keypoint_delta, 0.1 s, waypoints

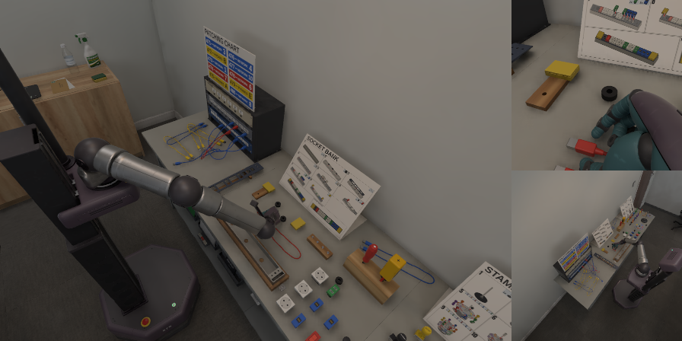R 56 1042 763, -39 79 47, 77 0 64, 14, tips 15 27 124, 15 68 126, 6 43 74, -10 40 66, -22 39 60. Base. Camera 1842, 2 70 71, 100 -2 0

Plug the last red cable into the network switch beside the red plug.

R497506503497501498504501504t500500500i500500500m500500500r500500499l500499499 B500500500
